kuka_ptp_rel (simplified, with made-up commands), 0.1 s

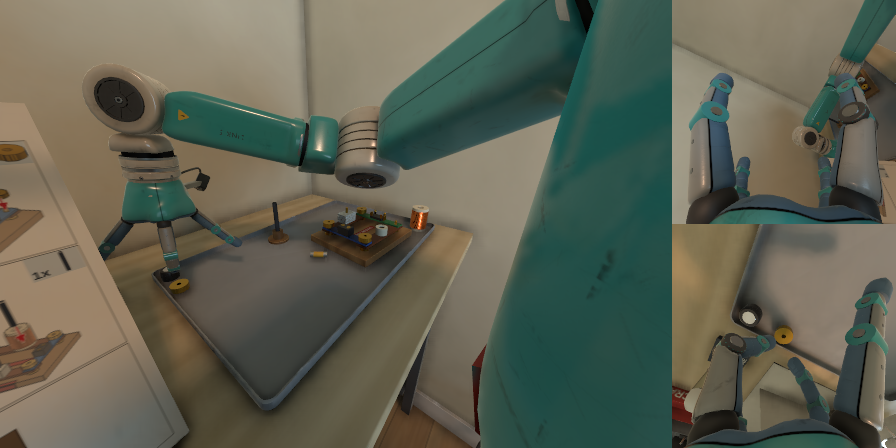R joints 57 30 -44 86 -118 100 68, 508 -143 59, 3 8 -100, -97 25 -1, 23, tips 0 -21 122, 94 0 111, 0 15 120, -93 0 111. L joints 62 39 -28 139 -121 51 -73, 339 -20 424, 28 -96 -7, -92 -25 -29, 126, tips 0 73 123, 73 0 123, 0 -73 123, -73 0 123. Torso joints 424. Base. Head -51 24. Camera 135 -72 250, 57 -71 -41, -78 -62 0

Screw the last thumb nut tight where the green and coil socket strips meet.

R: PTP_REL {A1 -0.36, A2 -0.21, A3 -0.50, A4 -0.34, A5 -0.59, A6 -0.67, A7 -0.15}
R: GRIP(26.8)
R: SET_thumb({thumb_x 0.0, thumb_y -7.9, thumb_z 3.9})
R: SET_index({index_x 1.8, index_y 0.0, index_z -1.5})
R: SET_middle({middle_x 0.0, middle_y 12.5, middle_z 6.4})
R: SET_ring({ring_x -2.4, ring_y 0.0, ring_z -2.0})
